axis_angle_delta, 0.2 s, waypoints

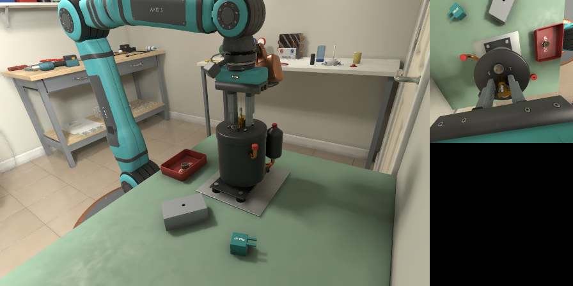R 494 -163 184, 0 0 -100, -93 36 0, 30. Camera 572 -704 407, -24 86 -46, 97 23 -7

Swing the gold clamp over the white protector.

position: -0.1 0.0 0.3; rotation: -0.08 -0.19 -0.98 0.3; gripper: 3.1
